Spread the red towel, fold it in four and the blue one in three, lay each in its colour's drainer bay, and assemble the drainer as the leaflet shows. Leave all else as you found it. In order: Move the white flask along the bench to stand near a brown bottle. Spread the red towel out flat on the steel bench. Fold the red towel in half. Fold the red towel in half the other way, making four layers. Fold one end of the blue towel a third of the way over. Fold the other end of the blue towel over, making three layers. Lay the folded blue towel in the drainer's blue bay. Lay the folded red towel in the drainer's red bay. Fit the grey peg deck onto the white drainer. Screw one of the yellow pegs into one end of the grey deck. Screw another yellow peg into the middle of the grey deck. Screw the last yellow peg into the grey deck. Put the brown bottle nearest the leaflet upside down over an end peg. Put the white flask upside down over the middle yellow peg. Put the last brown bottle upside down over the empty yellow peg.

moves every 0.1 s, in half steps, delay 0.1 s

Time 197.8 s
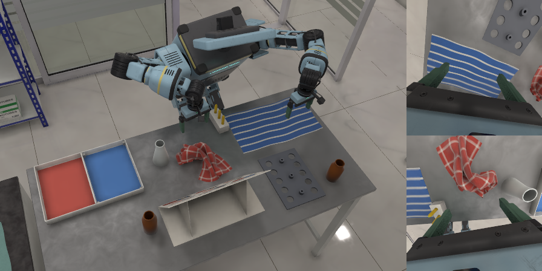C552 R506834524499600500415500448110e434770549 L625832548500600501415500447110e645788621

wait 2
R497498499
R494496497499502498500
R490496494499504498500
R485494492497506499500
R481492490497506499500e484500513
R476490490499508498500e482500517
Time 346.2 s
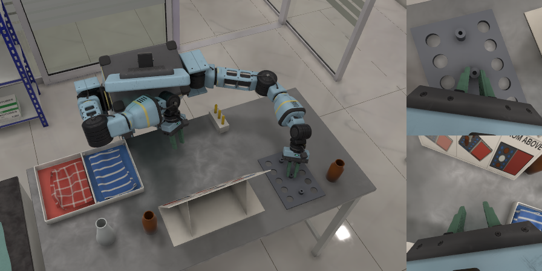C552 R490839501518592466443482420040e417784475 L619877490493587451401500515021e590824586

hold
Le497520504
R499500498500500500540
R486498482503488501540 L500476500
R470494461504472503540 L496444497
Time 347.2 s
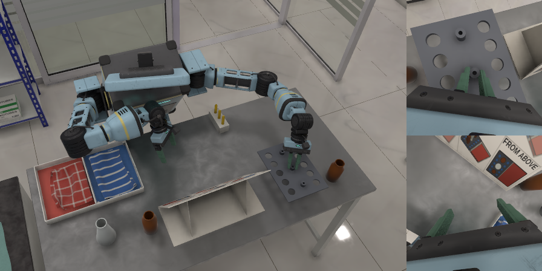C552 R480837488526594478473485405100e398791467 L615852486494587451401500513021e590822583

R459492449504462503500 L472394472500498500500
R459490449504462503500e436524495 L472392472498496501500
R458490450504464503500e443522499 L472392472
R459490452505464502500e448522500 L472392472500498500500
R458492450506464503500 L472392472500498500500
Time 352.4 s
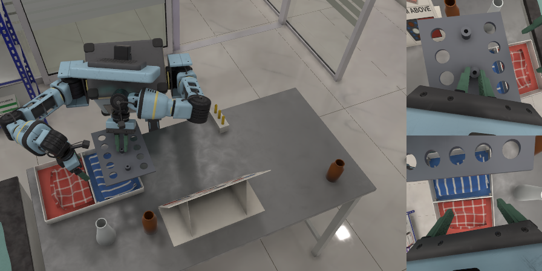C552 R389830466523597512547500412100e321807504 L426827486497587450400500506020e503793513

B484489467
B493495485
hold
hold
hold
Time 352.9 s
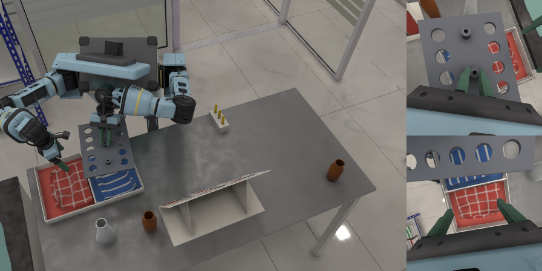C552 R378830472524597511542500409100e311807514 L416827489494587450401500512020e494793512

hold
hold
hold
hold
R495514498 L500538500
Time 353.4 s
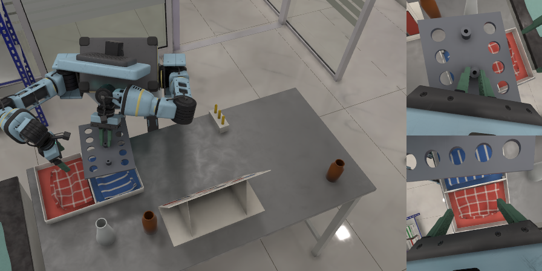C552 R378830472524597511542500409100e312807514 L416827489494587451401500512020e495793512

R490526498500502500500 L497578499
R493522499 L496598497
L496594497
L498592501e502544490
L498590501e502542490
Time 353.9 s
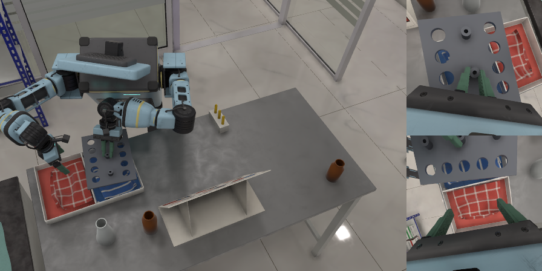C552 R376834472524597511541500409100e310809515 L416848489494587450401500512020e495804509

R500500500 L498578501e499540494
L498562501
L500534500
hold
hold
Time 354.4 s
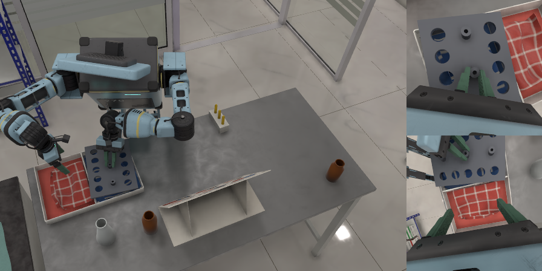C552 R376834472524597511541500409100e310809515 L415865489494587450401500512020e495813508

hold
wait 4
L500492500500496504500
L497488499501490511500
L496486500502486512500
L496488500503486510500
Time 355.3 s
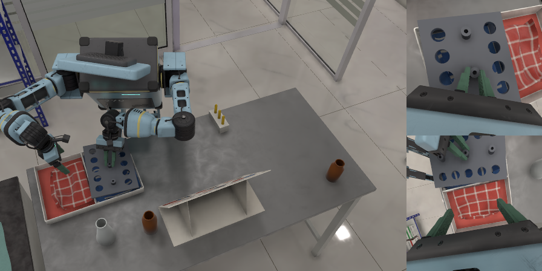C552 R376834472524597511541500409100e310809515 L415863488492587451400495507020e495813508

L496496500502490508500
L497508499501492506500
L500516500
L500516500
L506510499
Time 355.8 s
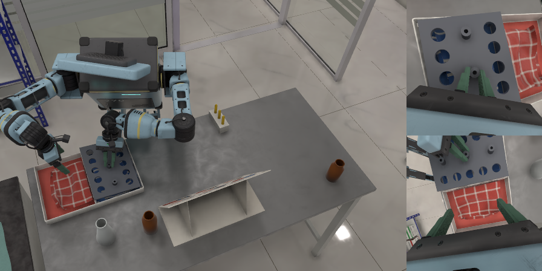C552 R376834472524597511541500409100e310809515 L414865488491587452401490499020e495816508

L512502496
L517498493
L515500494
L509506495498500496500
L505514497497502490500
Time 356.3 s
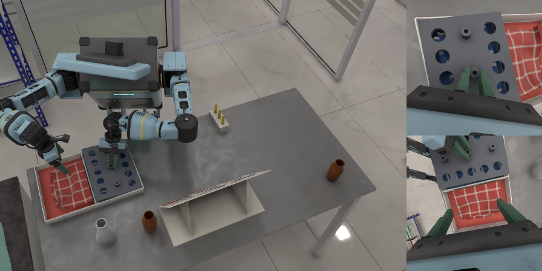C552 R376834472524597511541500409100e310809515 L417866487491587452401489499020e498817508

L500516500497500486500e478492496
L498516501498500488500e476490497
L498516501497500490500
L497514504
L497510504499502498500
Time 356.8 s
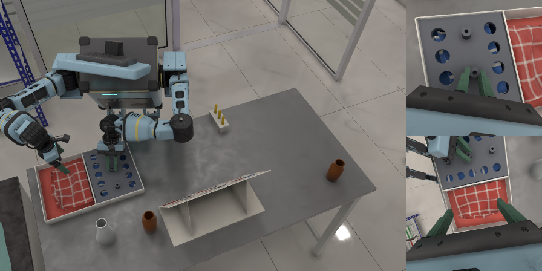C552 R376834472524597511541500409100e310809515 L417870487500586450400500499020e494816507

hold
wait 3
L498508501502502499525
hold
L499500503
L507472512
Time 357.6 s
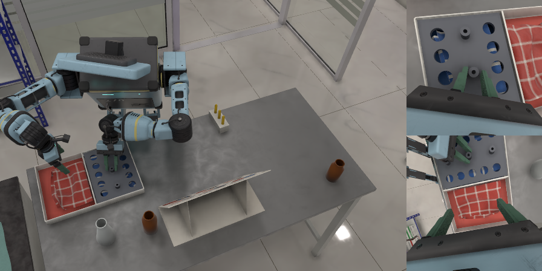C552 R376834472524597511541500409100e310809515 L416870487500586449400500500036e492816507

L511438521501500502485
L535430520502504499500
L566444508502506499500e570466517
L590460495502508499500e597480525
L601472490502508499500e610488537
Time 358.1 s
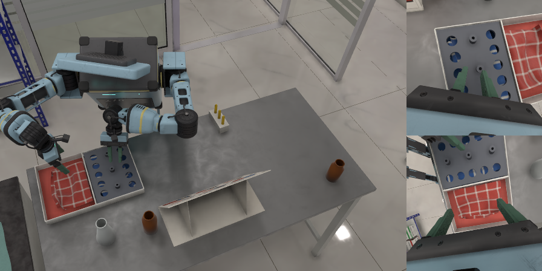C552 R376834472524597511541500409100e310809515 L424857491499587450400500502030e501809509

L604476488502508499500
L603478489502508499500
L603478489502510499500
L603476489502510499500
L604476488502508499500e589502575
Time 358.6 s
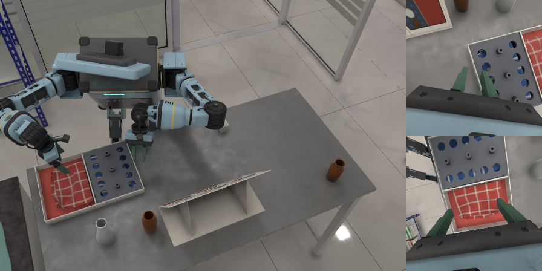C552 R376834472524597511541500409100e310809515 L451850488495587452401500510030e530809522

L604476488502508499500e581500579
L604476488502508499500
L604476488502508499500
L603476489502508499500
L603478489502508499500
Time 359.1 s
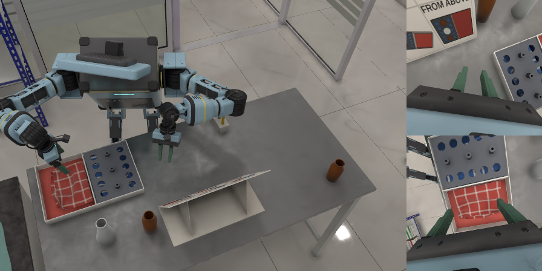C552 R376834472524597511541500409100e310809515 L479844484492588453402501519030e552811543

L603476489502510499500
L604476488502510499500
L604476488502508499500e523502556
L604476488502508499500e517502545
L603476489502508499500e513504538
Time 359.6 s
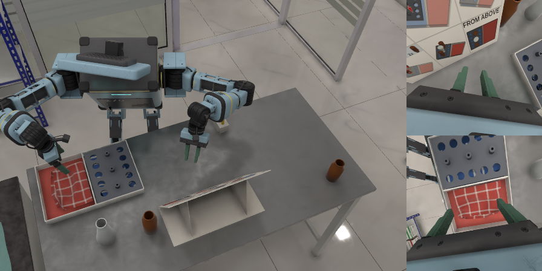C552 R376834472524597511541500409100e310809515 L507838481488589456404500527030e561814560

L603478489502508499500e509500529
L604476488501510497500
L604476488502510499500
L603476489502508499500
L603476489501508497500
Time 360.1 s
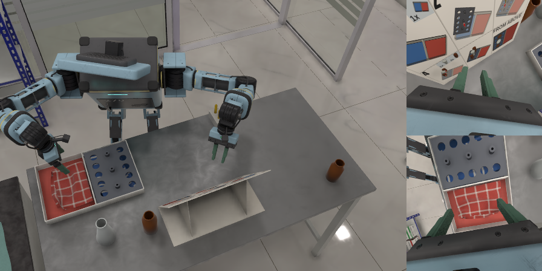C552 R376834472524597511541500409100e310809515 L535831477484590459406500535030e563814567

L603476489501508497500
L604476488502508499500
L603476486502508499500e486478469
L595478488501508497500
L560486493
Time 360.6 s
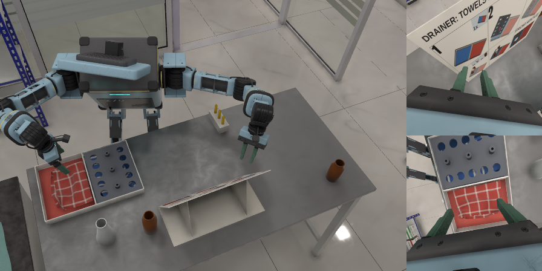C552 R376834472524597511541500409100e310809515 L563825474481590462410499543030e562811562

hold
L502498499499500498500
hold
hold
hold
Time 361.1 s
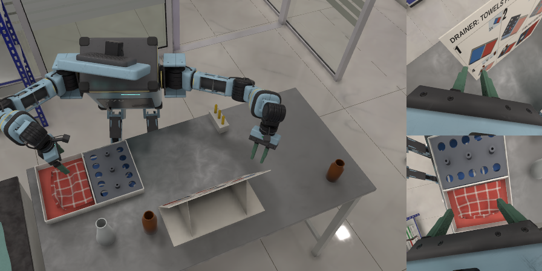C552 R376834472524597511541500409100e310809515 L571823473481590462411500545030e560809559

B500498502
B500495506
L497500499 B500491510
B500488514
B500484518
B501480522
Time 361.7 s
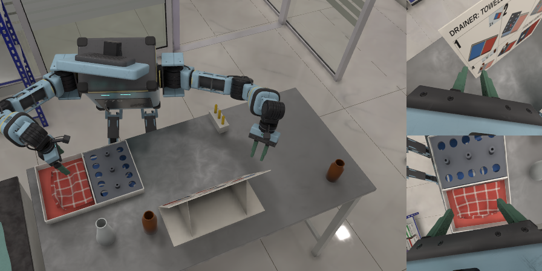C552 R377834470523597511543500410100e309809511 L571823477482591461409500542030e558809563

B501477526
B501474529
B500472532
B500469535
B501467537
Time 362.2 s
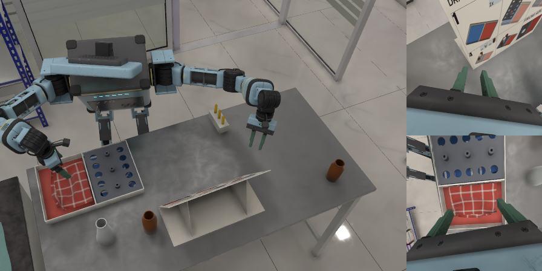C552 R378834465522597514552500415100e307809500 L570823491486591460406500533030e549809575

B501465539
B501464541
B502463543
B502462544
B501461544
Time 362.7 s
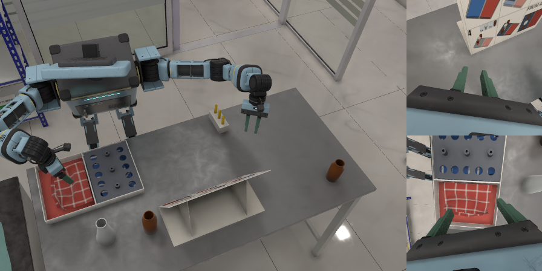C552 R380834458520597517564500423100e305809481 L567823513492590458402500519030e533809592

B501460544
B501461544
B501461544
B501462542
B502464541
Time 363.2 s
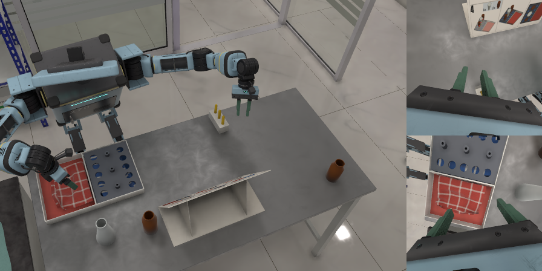C552 R384834451517597520576500435100e306809461 L559823535499590457400500502030e513809608

B502466539
B501467537
B500469535
B500472532
B501475529
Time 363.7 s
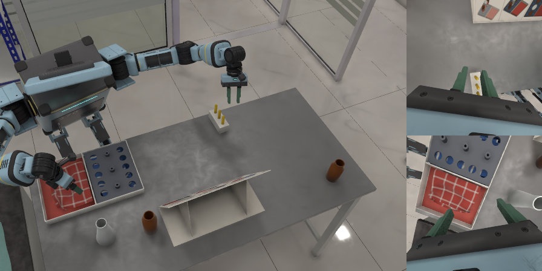C552 R389834444514597522585500448100e310809441 L548823555506590458401500486030e490809621

B501478525
B500481521
B500484518
B500488514
B500491510
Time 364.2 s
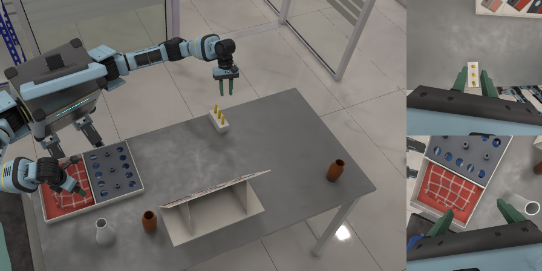C552 R391834441512597523589500455100e313809434 L542823564509590458402500479030e480809624

B500495505
hold
hold
hold
hold
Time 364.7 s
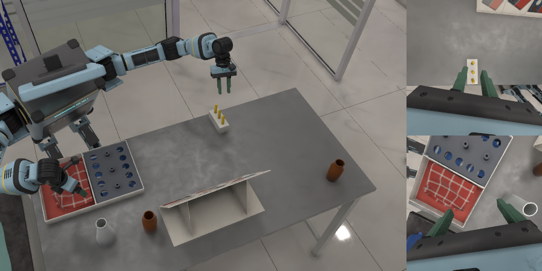C552 R392834441511597523590500456100e314809431 L540823566510591459403500477030e477809625

hold
L499532498
L498564496
L498580496
L497576495
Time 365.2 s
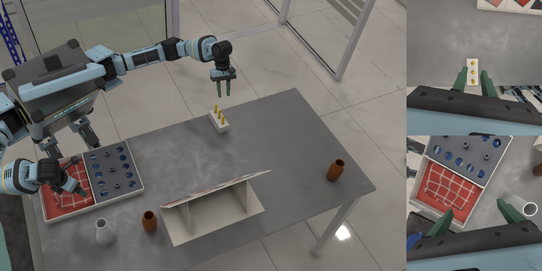C552 R392834441511597523590500456100e314809431 L540830566510591459403500477030e477812628

L496576493
L497572495500502500500
L499546498
hold
hold
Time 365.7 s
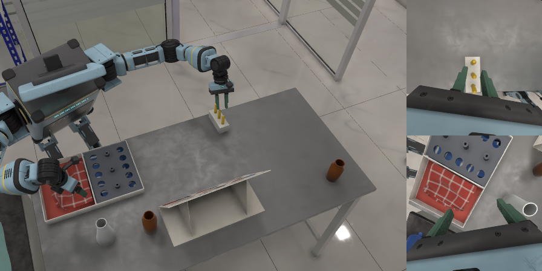C552 R392834441511597523590500456100e314809431 L539848565510591459403500478030e475818633

hold
L505530484
L511558469
L511566465e507510483
L508556473
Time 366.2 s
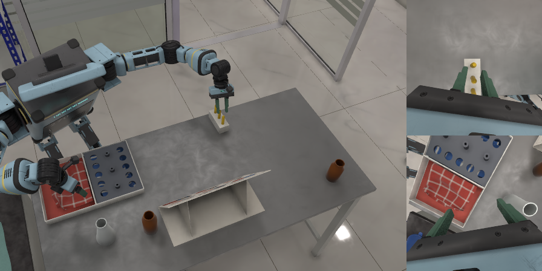C552 R392834441511597523590500456100e314809431 L540854562510591459402500478030e476820631

L506548477
L503544480
L503526489
L503508496
hold
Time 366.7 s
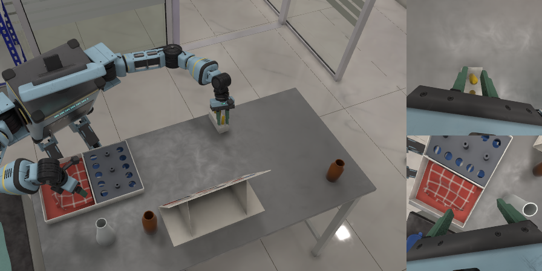C552 R392834441511597523590500456100e314809431 L542866556509591459402500478030e478822628

L500498500500500500470
hold
hold
hold
hold
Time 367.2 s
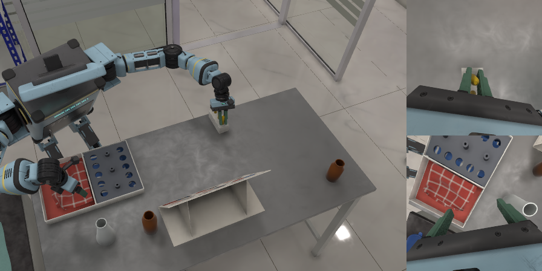C552 R392834441511597523590500456100e314809431 L542866556510591459402500478013e478822627

hold
L500498500
hold
hold
hold
L500464500
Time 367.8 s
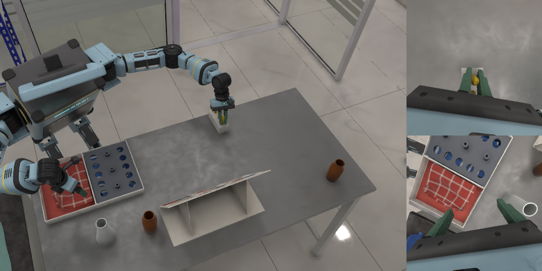C552 R392834441511597523590500456100e314809431 L542866556510591459402500478013e478822627

L496428497
L478420484500506500500
L455436467500514500500
L435456451501522502500e502486492
L422470437501528502500e503486489
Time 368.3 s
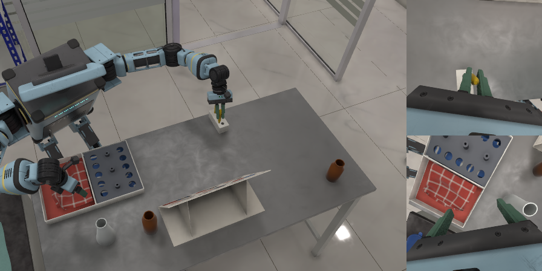C552 R392834441511597523590500456100e314809431 L534849550506591458401500487013e478818626

L413478431500530500500
L412478431500530500500
L413478433500528500500
L414478432500528500500
L414480432501530502500e509488461
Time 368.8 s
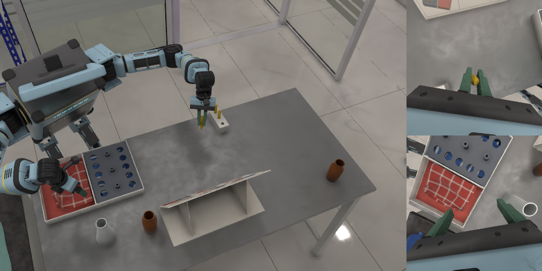C552 R392834441511597523590500456100e314809431 L513844533496591458401501511013e479817621

L413480433501530502500e509486457
L413480433500530500500e507488453
L413482433500530500500e507492449
L413484433498528501500e506490443
L413490433498528501500e505492436
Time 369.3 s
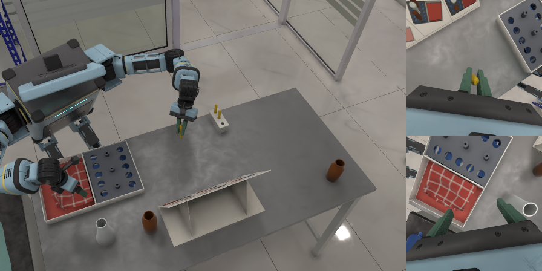C552 R392834441511597523590500456100e314809431 L489838515485591461407500538013e481814609

L413494433500530500500e502494436
L413500433500530500500e498494428
L412504431500530500500e495494426
L413508433500530500500e491498423
L413510433500528500500e486498419
